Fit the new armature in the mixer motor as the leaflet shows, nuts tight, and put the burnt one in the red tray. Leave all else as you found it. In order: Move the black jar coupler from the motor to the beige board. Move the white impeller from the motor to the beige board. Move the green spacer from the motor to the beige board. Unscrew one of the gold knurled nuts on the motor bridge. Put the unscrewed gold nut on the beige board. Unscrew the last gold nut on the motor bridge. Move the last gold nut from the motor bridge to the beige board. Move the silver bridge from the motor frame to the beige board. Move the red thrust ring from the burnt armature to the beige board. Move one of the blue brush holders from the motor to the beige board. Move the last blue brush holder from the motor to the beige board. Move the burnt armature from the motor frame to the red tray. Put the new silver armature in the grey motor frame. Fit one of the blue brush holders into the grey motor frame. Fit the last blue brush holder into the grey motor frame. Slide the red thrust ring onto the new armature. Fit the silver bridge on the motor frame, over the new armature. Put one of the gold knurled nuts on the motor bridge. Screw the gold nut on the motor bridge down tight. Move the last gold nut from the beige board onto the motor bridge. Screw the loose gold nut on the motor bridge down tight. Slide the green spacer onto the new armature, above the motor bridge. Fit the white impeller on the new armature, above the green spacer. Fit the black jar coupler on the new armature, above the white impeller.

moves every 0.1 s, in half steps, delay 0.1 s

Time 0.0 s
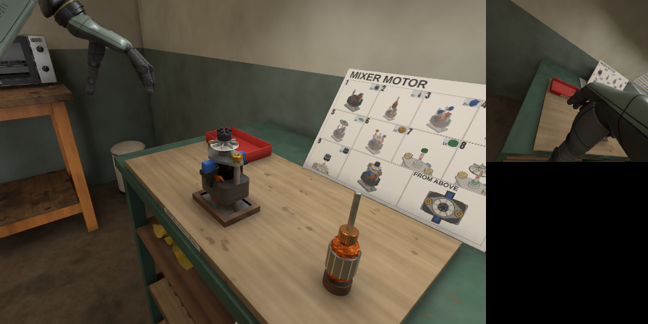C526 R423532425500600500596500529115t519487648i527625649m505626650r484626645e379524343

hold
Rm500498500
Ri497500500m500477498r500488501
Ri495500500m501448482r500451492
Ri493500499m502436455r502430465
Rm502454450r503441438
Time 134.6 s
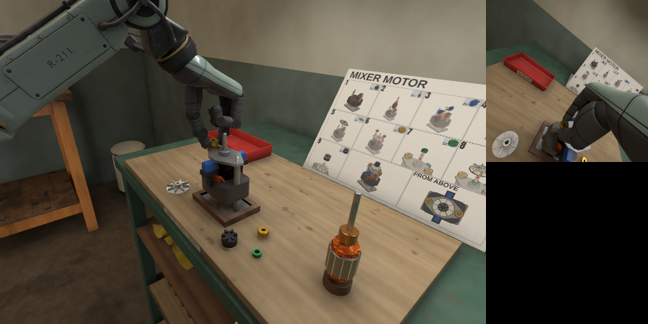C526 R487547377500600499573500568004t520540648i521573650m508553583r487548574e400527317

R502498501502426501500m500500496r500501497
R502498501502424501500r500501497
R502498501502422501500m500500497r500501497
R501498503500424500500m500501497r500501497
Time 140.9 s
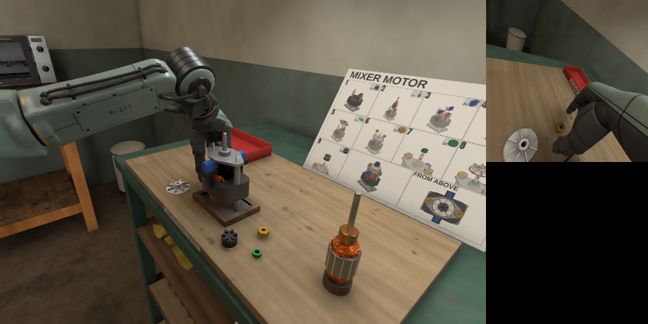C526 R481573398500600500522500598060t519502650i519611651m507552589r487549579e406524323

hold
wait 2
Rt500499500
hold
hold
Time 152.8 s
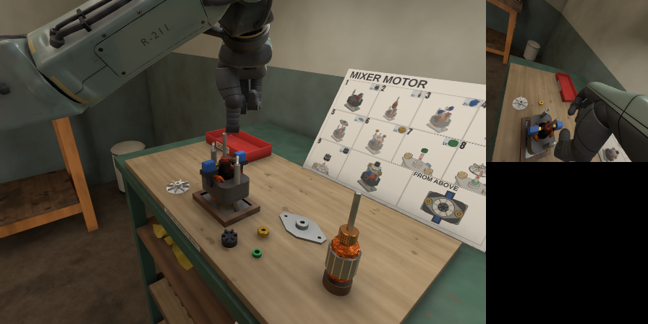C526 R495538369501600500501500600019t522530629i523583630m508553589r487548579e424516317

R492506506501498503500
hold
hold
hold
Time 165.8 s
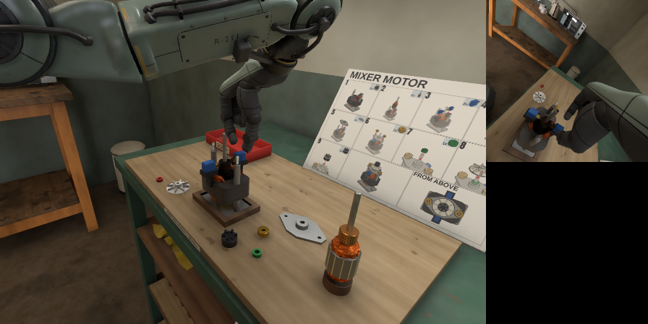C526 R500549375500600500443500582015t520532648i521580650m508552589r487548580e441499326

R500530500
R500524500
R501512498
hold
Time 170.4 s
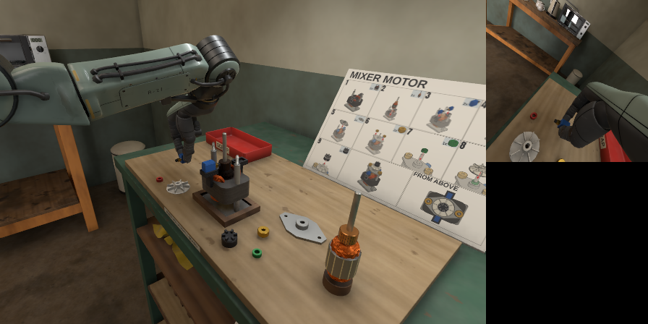C526 R464572403497600501443497582000t519543648i522570649m508554576r487552568e416516332

R492536497
R500518500
hold
hold
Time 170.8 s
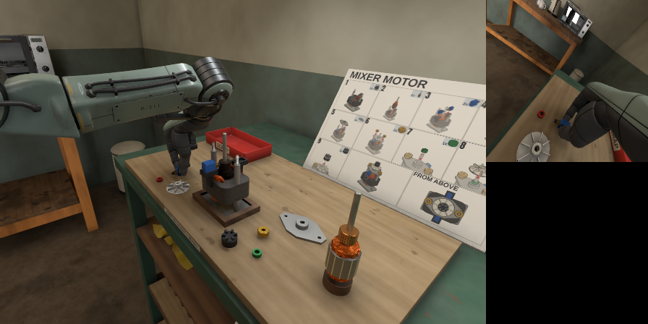C526 R462576403497600502443497582000t519543648i522570649m508554576r487552568e415517332

Rt501510497i501490497
Rt500502500i500498500
Rt500499500i500501500
hold
Rt500499500i500501500
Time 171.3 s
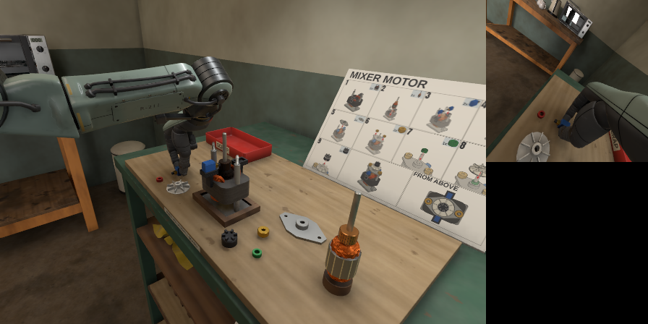C526 R462576403497600502443497582003t519541648i522572650m508554576r487552568e415517332

Ri500501500
Rt501496500i500504500
Rt501491500i499508500m500500502r500498505
Rt501492500i499507500m500499509r500499506
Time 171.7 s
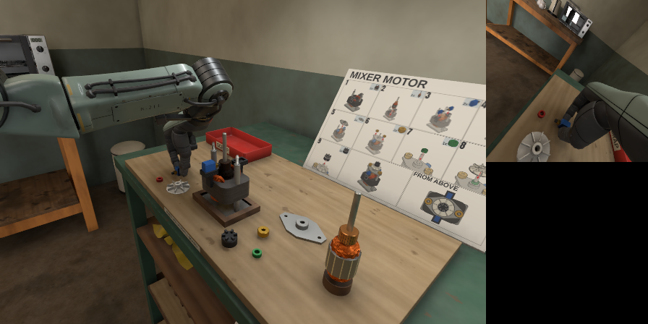C526 R462577403497600502443497582009t520537648i521576650m508554576r487552569e415517332

Rt500495500i499503500m500499506r500499506
Rm500497506r500499506
Rm500498505r500498505
Rr500498504
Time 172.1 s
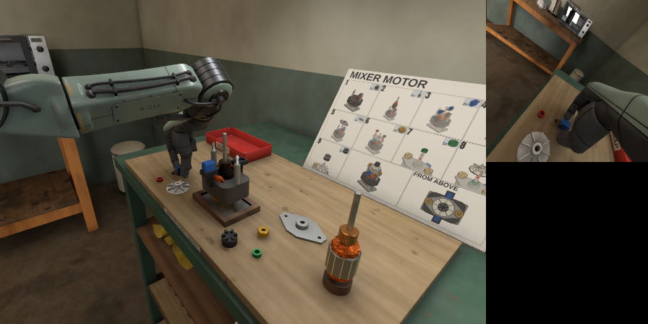C526 R463577403497600502443497582014t520533648i520580650m508551585r487549577e415517332

hold
R500492500m500501502r500500501
R500478500r500500501
R502460494501502498500
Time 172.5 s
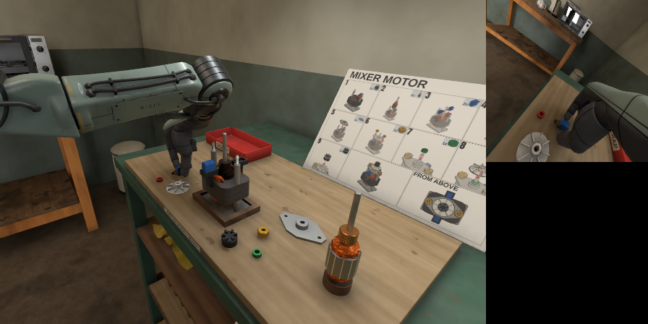C526 R463574403497600502443497582014t520532648i520580650m508551588r487549579e415517332

R508436484504502493500m500501502
R516424467508500490500
R526426450510500484500
R535436436510500482500
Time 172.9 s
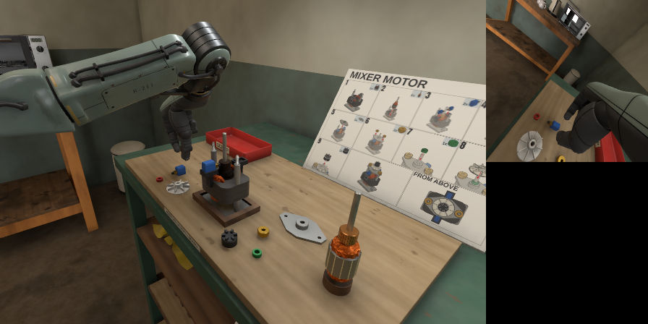C526 R466559396506600507444497583014t520532648i520580650m508552590r487548580e412520327

R540446427510500482500
R543454419510500482500
R543462418509498480500
R545470418509498480500
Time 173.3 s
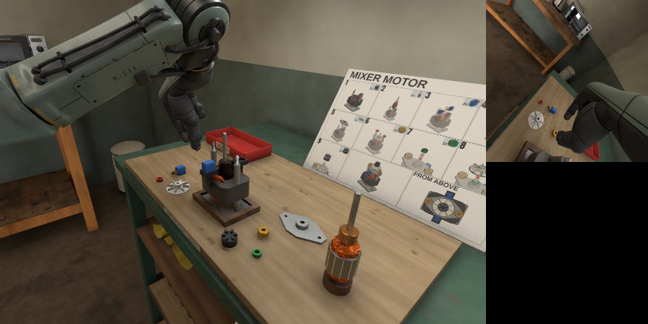C526 R476548379521596516443499582014t520532648i520580650m508552590r487548580e411523318

R544482420508500484500
R539494431506500487500
R526506454504500493500
R514512477501500496500
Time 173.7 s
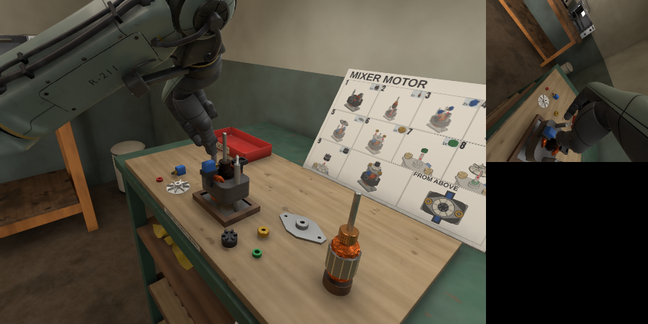C526 R484546365530593522443499582014t520532648i521579650m508552590r487548580e411524311

R505508491
hold
hold
R500516500
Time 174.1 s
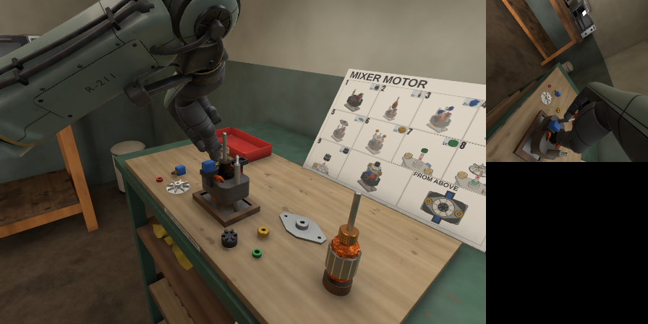C526 R485547364531593521443500582014t520532648i521579650m508552590r487548580e411524311

R500530500500502500500
R499532502
R500524500
R498514499498500499500
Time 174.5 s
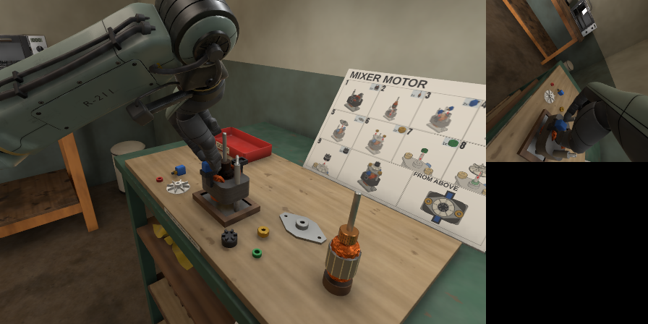C526 R485553364531593521444500583014t520532648i521579650m508552590r487548580e409525310

hold
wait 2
Rt500501500
Rt500504500i500497500
hold
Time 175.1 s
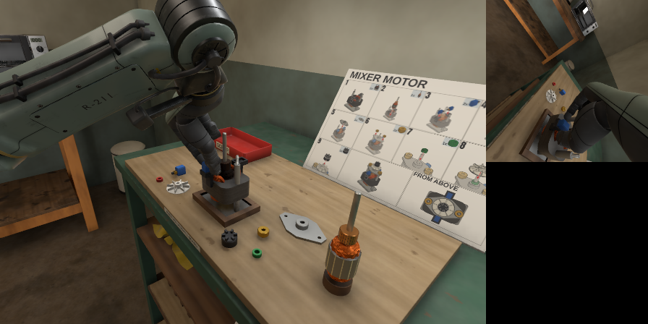C526 R485554364531593520444501583013t520534648i521579650m508552590r487548580e409525310

Rt499504500i500497500
Rt499503500i500497500
Rt500503500i501497500
Rt500503500i500496500
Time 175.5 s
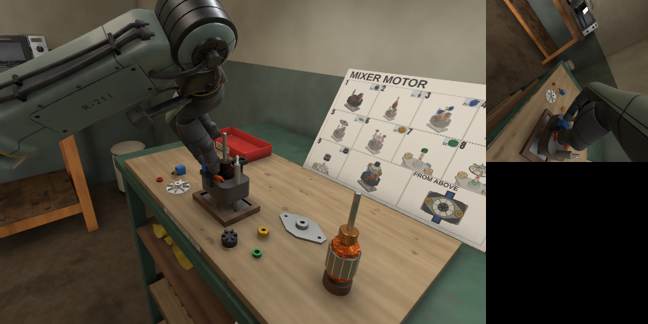C526 R485554364531593520444501583006t519538648i521575650m508552590r487548580e409525310

Rt500504500
Ri500497500
Rt500504500i500496500
Rt500499500
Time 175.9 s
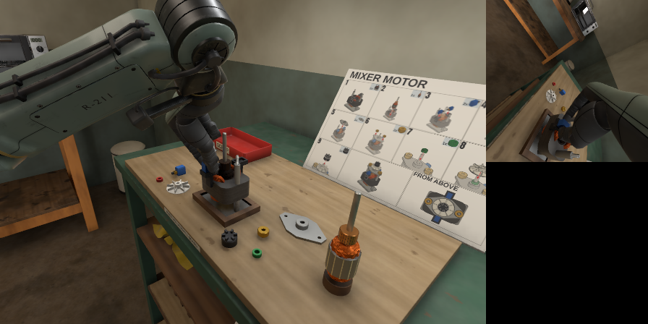C526 R485554364531593520444501583002t519541649i521572650m508552590r487548580e409525310

Rt500503499i500497499
Rt501511497i501491497m500500497r500500497
Rt502519494i502485494m500499496r500500496
Rt502519494i503484494
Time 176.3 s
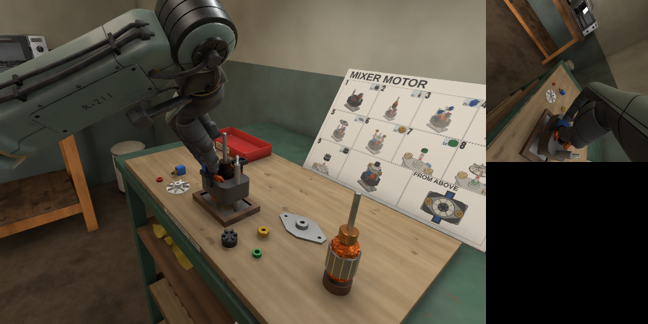C526 R485554364531593520444501583000t519542648i521570650m508552587r487548577e409525310

R500494500i503483494m500500496r500500497
R500488500t502518494m500500496r500500497
R500486500m500500496r500500497
R500488500m500500496r500501497
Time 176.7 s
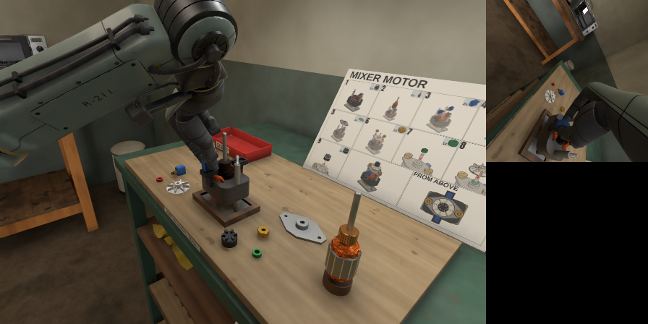C526 R485552364531593520444501583000t519543648i522570650m508552583r487548573e409525310

R500492500m500500496r500501497
hold
Rt503518494m500501497r500501497
hold
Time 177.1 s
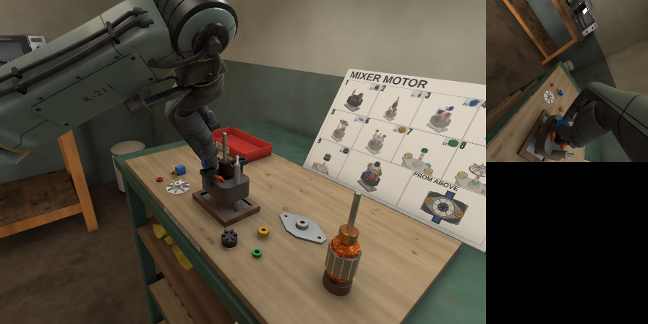C526 R485551364531593520444501583000t519543648i522570650m509552578r487550570e410524311

R500496500
R499484504500502500500m500501498r500501498
R494470513502506501500
R483464532502514501500
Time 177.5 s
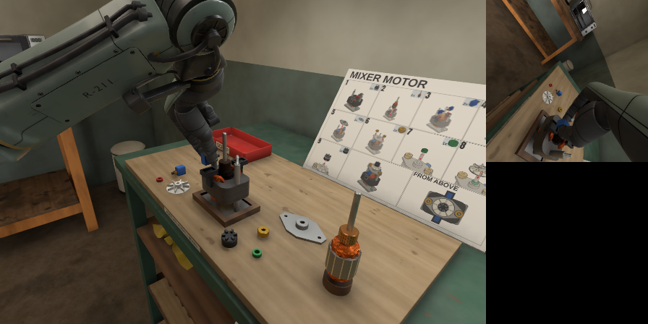C526 R484547365531593520445500584000t519543648i522570650m509553576r487551567e410524311

R475468555502522501500
R477486579502528501500
R488506591502532501500
R505526590504534501500
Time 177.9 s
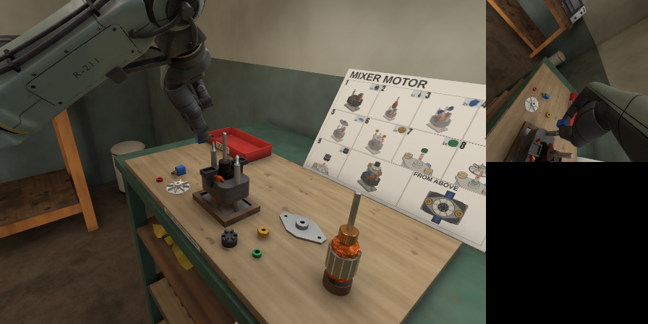C526 R480544381534593514464499593000t519543648i522570650m509554576r487551567e405526316

R519544585506534502500
R530558574504534499500
R536564561505534498500
R539574547505534498500
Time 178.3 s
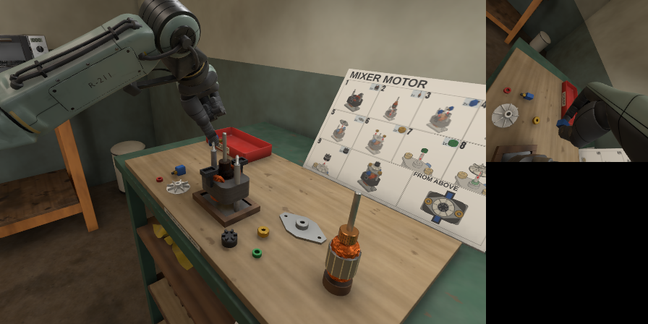C526 R487556397536593507490497599000t519543648i522570650m509554576r487551567e403525321

R536580536505532498500
R526578522505524498500
R516568510503516497500
R506550502
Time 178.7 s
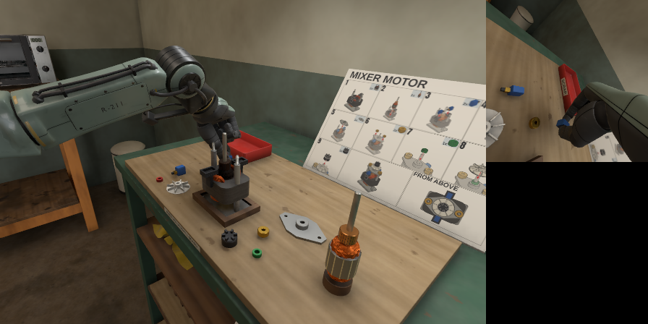C526 R493572403537593502509495599000t519543648i522570650m509554576r487551567e403525323

R501530498501502498500
R501516498
hold
hold
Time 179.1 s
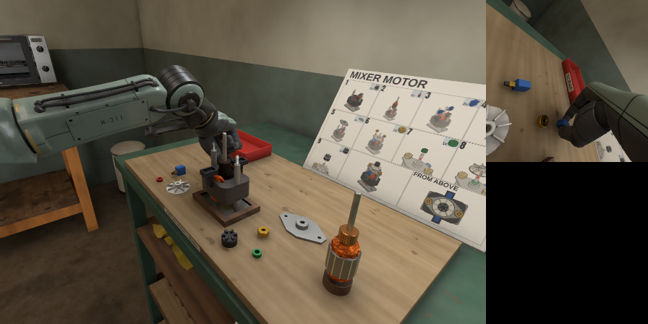C526 R493576403537593502510494599000t519543648i522570650m509554576r487551567e402525323

hold
Rt501509497i501491497
Rt500499500i500499500
Ri500501500
hold
Rt501500500i500501500
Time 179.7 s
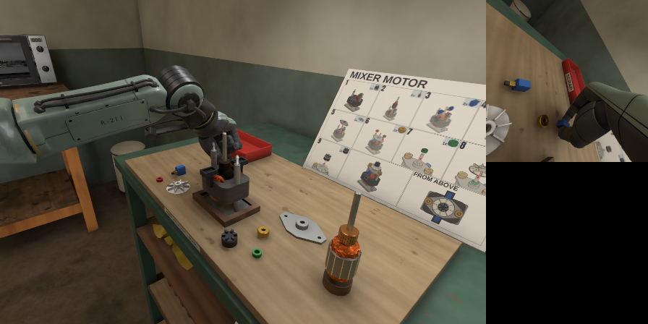C526 R493576403537593502510494599003t519541648i521573650m509554576r487551567e402525323

Rt500499500i500501500
Rt500495500i499505500m500500501r500500501
Rt501490500i499509500m500500502r500498506
Rt501492500i499506500m500499509
Rt500496500m500499506r500499506
Rm500497506r500499507
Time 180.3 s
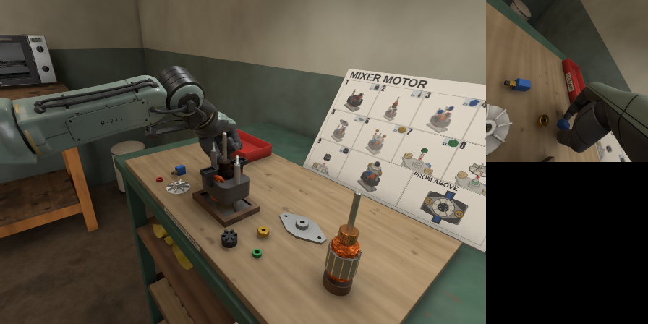C526 R493576403537593502510494599015t520533648i520580650m509553581r487549572e402525323

Rm499498505r500499506
hold
Rr500500502
R500490500m500501502
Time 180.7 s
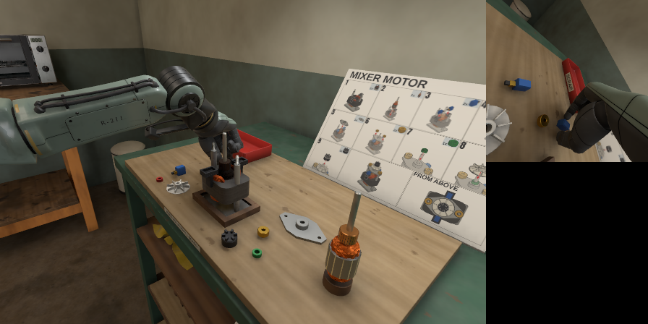C526 R493576403537593502510494599014t519533648i520580650m508550587r487548579e402525323

R500472500
R500450500
R500430500m500501501
R500430500m500501501
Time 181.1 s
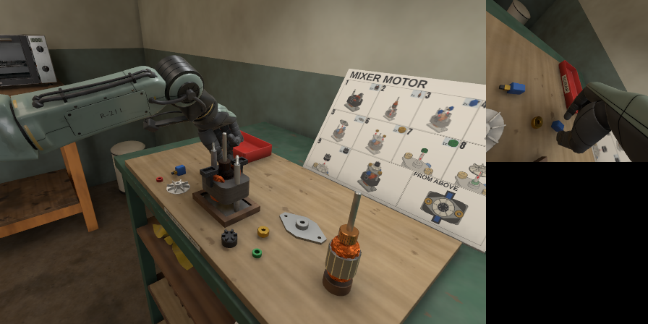C526 R493568403538593502510494599014t519533648i520580650m508551588r487548580e403525324

R500446500m500501501
R500468500m500501501
R500486500
hold
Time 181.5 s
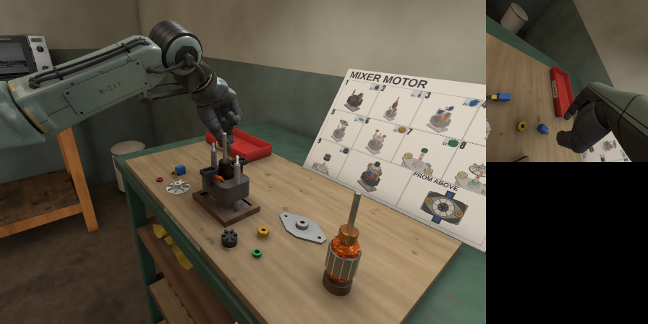C526 R493558403537593502510494599015t519533648i520580650m508552589r487548580e404524324

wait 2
Rt500499500i499502500
Rt500489502i499513502
Rt500473503i499528502
Rt501465501i500534500
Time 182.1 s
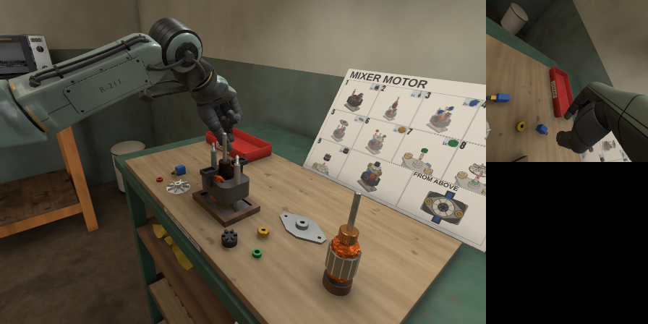C526 R493558403537593502510494599025t519526650i520588652m508552590r487548580e404524324

Rt500466497i500531496
hold
Rt500490497
hold
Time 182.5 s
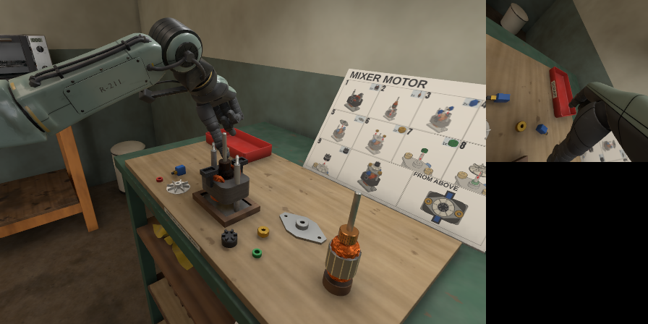C526 R493558403537593502510494599080t519489648i519623649m508552590r487548580e404524324

hold
hold
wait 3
R500488500500504500500t500507502i500498501
R501472498501506503500t500510501i500495501
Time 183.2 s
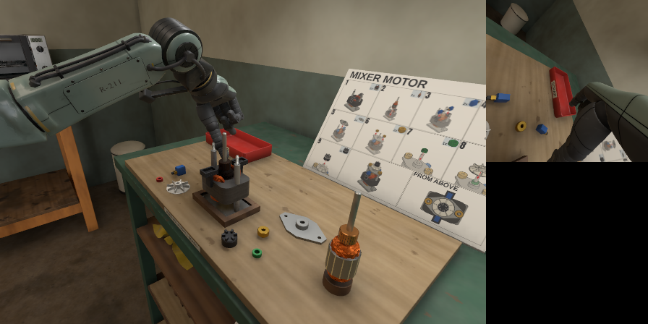C526 R493558403537593501510494599082t520487647i519624649m508552590r487548580e404524325

R502462494502512507500t500513501i500491501
R503456491501518509500t500512500i500490501
R502454482502522513500t500511500i500490500
R502454475504524514500t500510499i500490500
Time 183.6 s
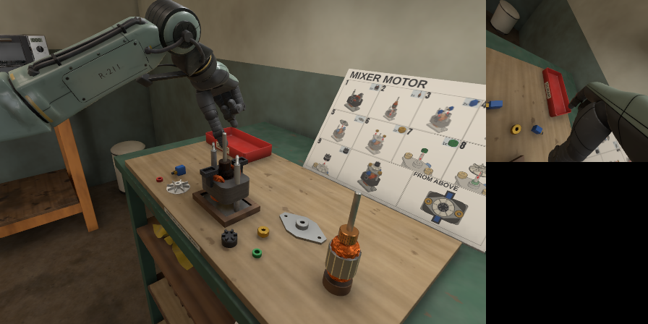C526 R493549401532595499522494597061t520503649i519613650m508552590r487548580e406523326

R505458468504526514500t500509495i500490499
R505462460504526514500t501510488i500490494
R505468455504526512500t502511482i501490488
R504474451506526513500t501507487i502490484
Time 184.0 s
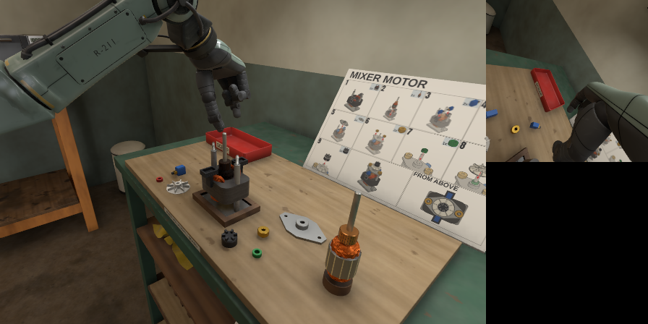C526 R493540393522598497541493591040t521517641i520598646m508552590r487548580e407523324

R503482448506526513500t501506492i502491487
R504488446506526513500t501507497i502491493
R504494446506526513500t500509498i501491497
R504498446507526511500t500508499i501494499
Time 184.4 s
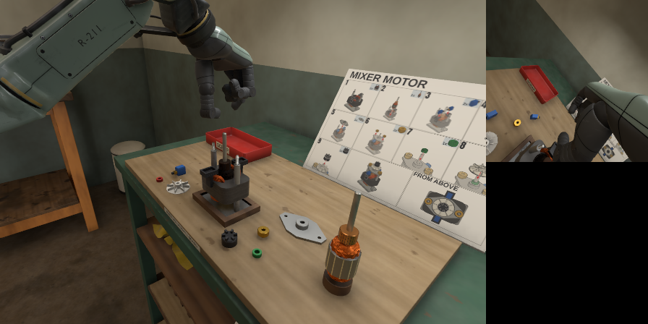C526 R494536381512599500560493580024t522526629i522586631m508552590r487548580e407524320

R502506450507522509500i501495500
R502510458506518508500t501501500i501495500
R502514469502512505500
R502516482501506503500t500501500
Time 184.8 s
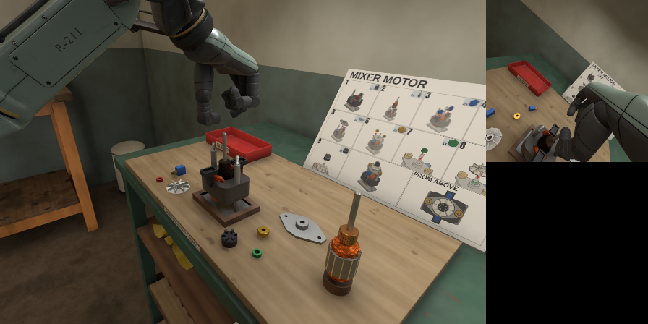C526 R494537371505600504572494569014t522532629i524579631m508552590r487548580e404526315

R501512492t500503500
Rt500499500
Rt500502499i500496499m500500499r500500499
R500500500t500501500i499500500m499500500r499500500
